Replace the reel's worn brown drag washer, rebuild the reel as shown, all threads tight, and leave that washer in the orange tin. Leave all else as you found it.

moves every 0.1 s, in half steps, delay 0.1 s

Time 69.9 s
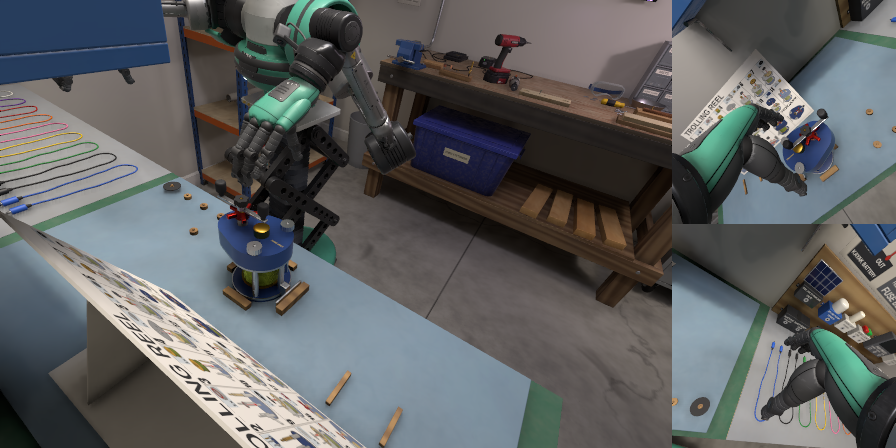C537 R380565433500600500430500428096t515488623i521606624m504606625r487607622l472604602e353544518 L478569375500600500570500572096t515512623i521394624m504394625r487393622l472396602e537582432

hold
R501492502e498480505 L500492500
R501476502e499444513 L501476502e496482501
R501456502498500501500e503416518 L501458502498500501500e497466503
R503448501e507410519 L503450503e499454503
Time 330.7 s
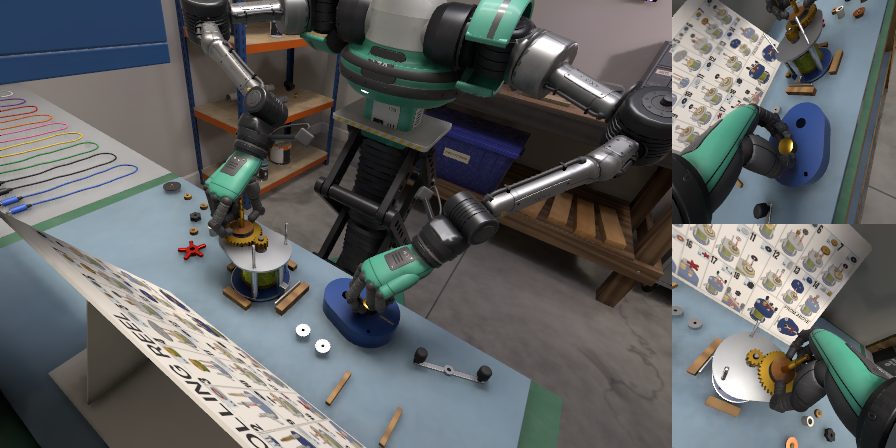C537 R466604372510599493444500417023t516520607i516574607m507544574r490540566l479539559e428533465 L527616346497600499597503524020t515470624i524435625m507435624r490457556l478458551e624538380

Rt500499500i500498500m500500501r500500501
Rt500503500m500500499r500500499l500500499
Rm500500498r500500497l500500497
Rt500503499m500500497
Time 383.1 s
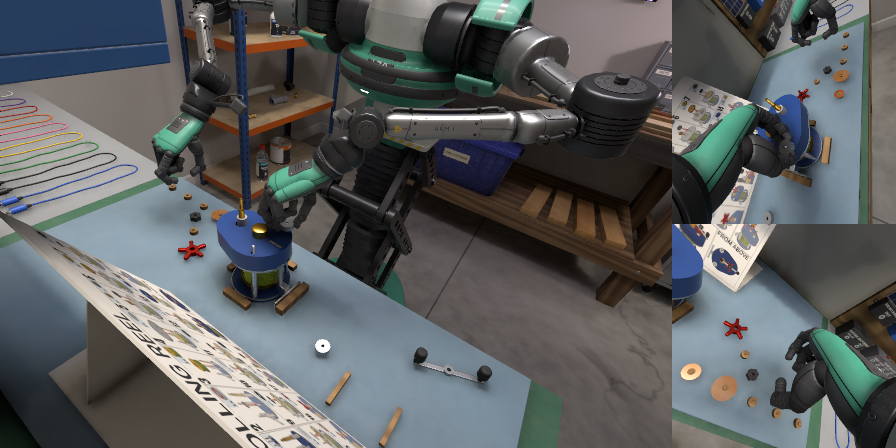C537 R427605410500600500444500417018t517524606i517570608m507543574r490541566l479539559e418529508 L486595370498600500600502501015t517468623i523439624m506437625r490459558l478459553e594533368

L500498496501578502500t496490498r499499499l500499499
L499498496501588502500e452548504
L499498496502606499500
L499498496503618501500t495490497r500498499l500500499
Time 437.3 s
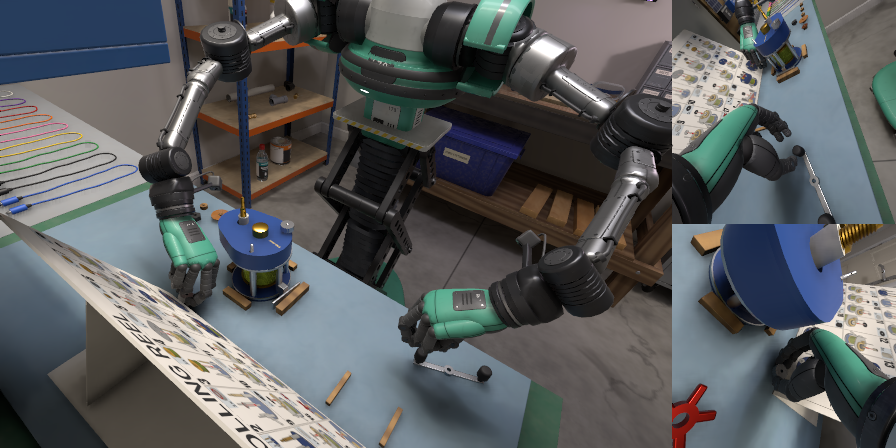C537 R446625351474592472583507445017t516530624i523561625m507563625r490540563l479539557e442547452 L547612327497600501597503478031t515476624i524430626m506430625r490460566l478461559e621541379

R498490501l500500498
R499476503t501509498i500496499m500494498r500500497l500500498
R501464502t501507498i500497499m500496498l500500498
R501456502r500501497l500501498 L501498502
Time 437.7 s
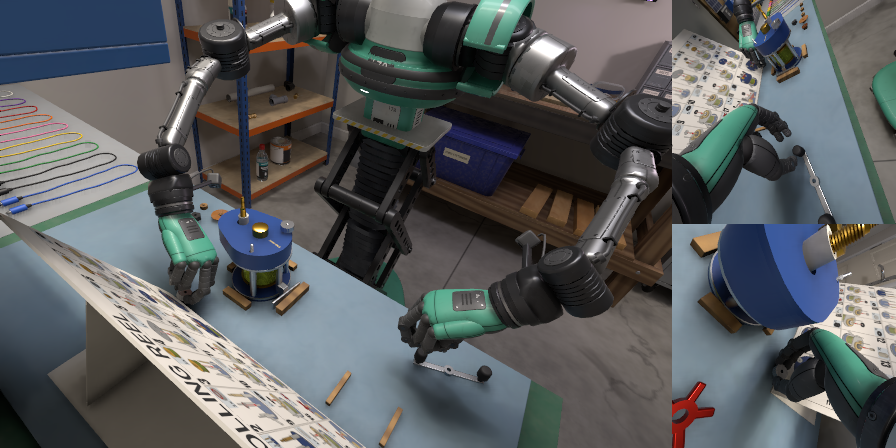C537 R445623351474592472583507445016t515530624i523561625m506562625r490540560l479539554e441546453 L547612327497600501597503478031t515476624i524430626m506430625r490460566l478461559e621541379

R502454499m500496499l500501498e485466506
R500458500
R500474500r499501499l500501499
hold
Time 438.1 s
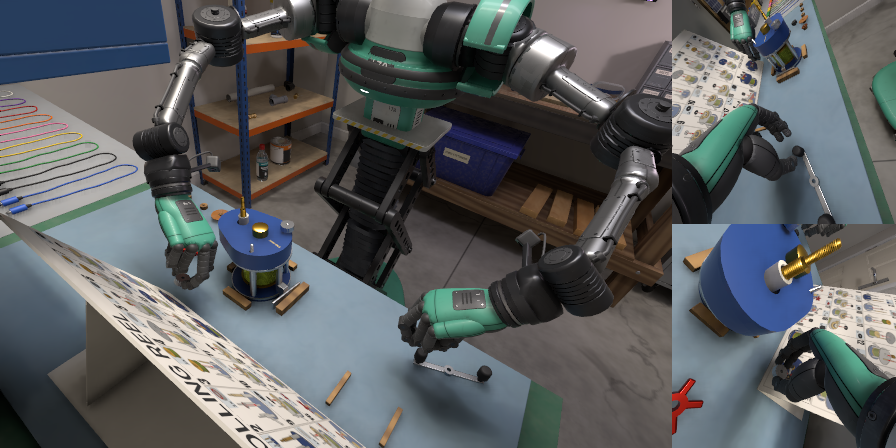C537 R445614351474592472583507445017t516530624i524561625m506562625r491541557l479541552e437540454 L547612327497600501597503478031t515476624i524430626m506430625r490460566l478461559e621541379

hold
Rr500501499l500501499
R501496502
R501476502
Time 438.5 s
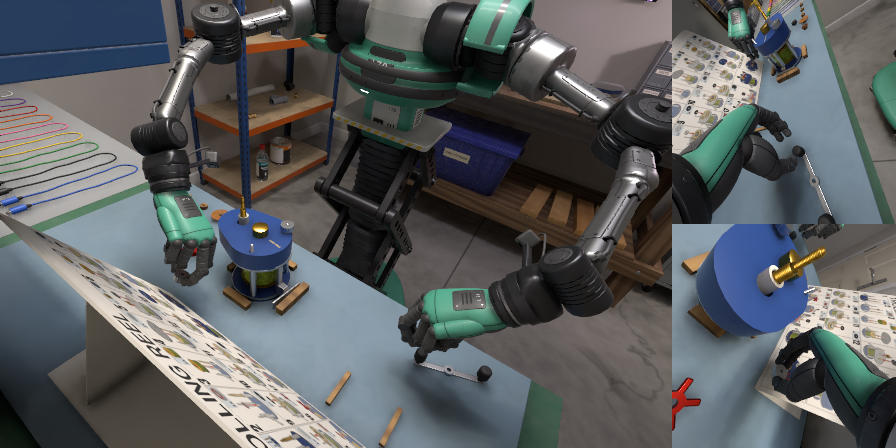C537 R445612351474592472583507445017t516530624i524561625m507562625r490542557l478542551e437539454 L547612327497600501597503478031t515476624i524430626m506430625r490460566l478461559e621541379

R500452500
R500434500
R502426499
R504424500502500499500e491456504
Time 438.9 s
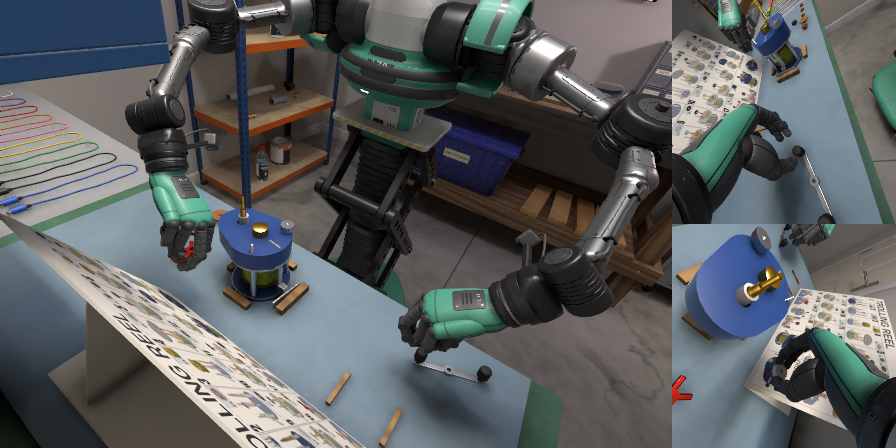C537 R446602351474592472583507445017t516530624i524561625m507562625r490543556l478542551e435535455 L547612327497600501597503478031t515476624i524430626m506430625r490460566l478461559e621541379

R513428499503502497500e496456500 Le499494498
R527446498507508491500
R540466497512512487500
R546486497515512483500
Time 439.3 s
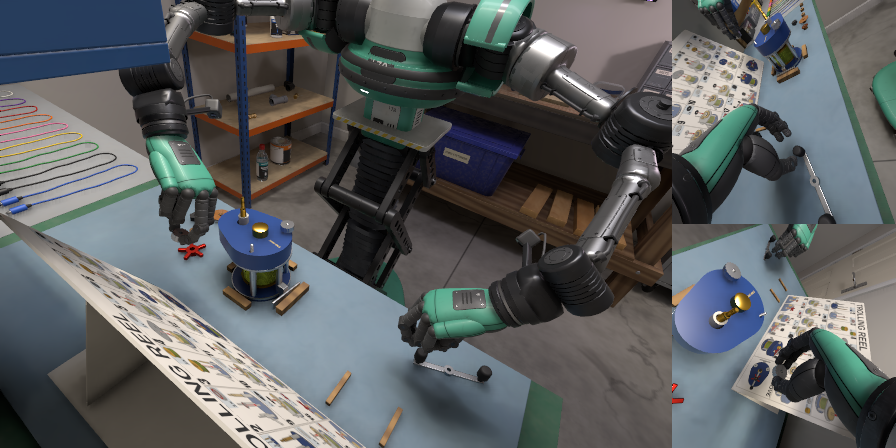C537 R450589351477594477582506442017t516530624i524561625m507562625r490543556l478542551e434526456 L547612327497600501597503478031t515476624i524430626m506430625r490460566l478461559e621540379

R546496497515512483500
R548504496515512483500
R548504496513512484500
R548502496512514482500
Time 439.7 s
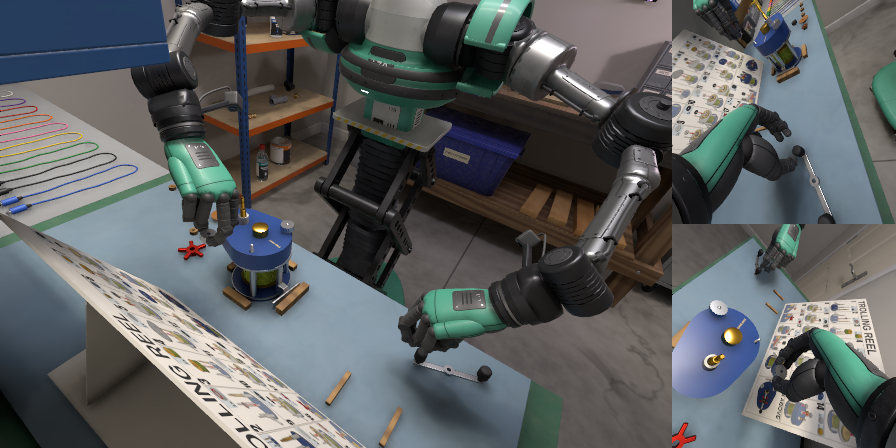C537 R459588351486598488577503437017t516530624i524561625m507562625r490543556l478542551e438526451 L547612327497600501597503478031t515476624i524430626m506430625r490460566l478461559e621540379

R547502499512514482500
R540502499512510487500
R530502499509508490500e514496486
R516500498
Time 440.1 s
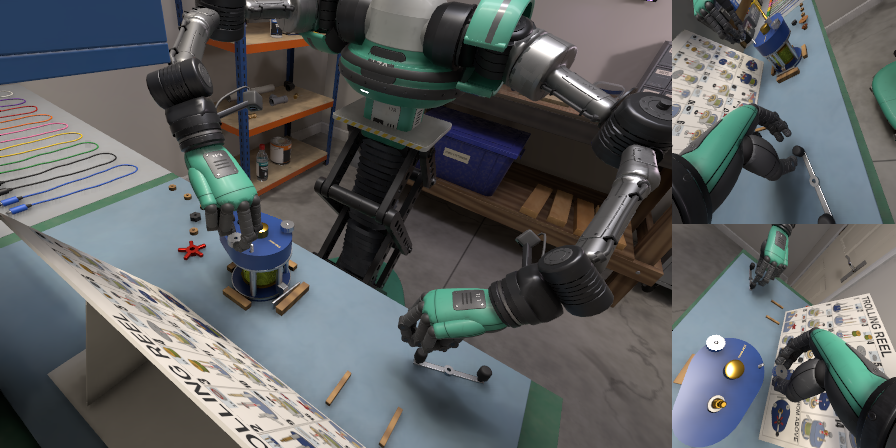C537 R470589350498600499571501430017t516530624i524561625m507562625r490543556l478542551e441527448 L547612327497600501597503478031t515476624i524430626m506430625r490460566l478461559e621540379

R504500500501502497500
R501500502
hold
hold
